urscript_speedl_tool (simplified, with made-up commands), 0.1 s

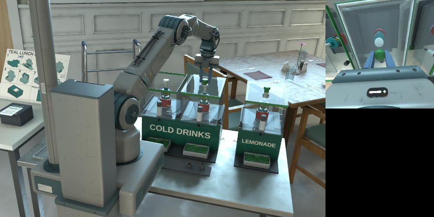R 222 568 1568, -1 100 0, 96 1 -27, 29. Base. Camera 1620, 1 42 91, 100 -3 0

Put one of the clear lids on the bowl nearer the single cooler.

speedl(in_tool([0.004, -0.002, 0.015, 0.00, 0.00, 0.00]), a=5)
rq_move(158)
set_base([0.000, 0.000, 0.00])
